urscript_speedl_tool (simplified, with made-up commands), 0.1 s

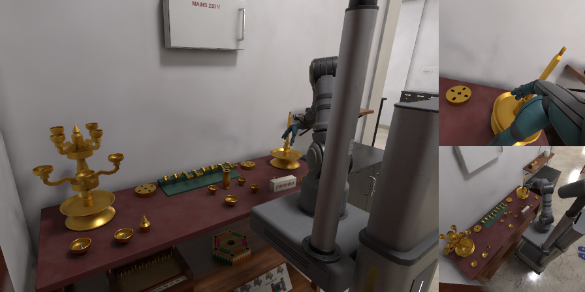R 329 356 1155, -39 92 0, -8 -3 100, 81, tips 12 -10 103, 20 89 104, 5 89 105. Base. Camera 523, 0 32 95, 100 -1 0

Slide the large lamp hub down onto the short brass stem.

speedl(in_tool([0.229, -0.065, 0.087, 0.10, 0.02, -0.20]), a=5)
rq_move(0)
set_thumb([0.000, 0.000, 0.000])
set_index([0.000, 0.000, 0.000])
set_middle([0.000, 0.000, 0.000])
set_base([0.000, 0.000, 0.00])
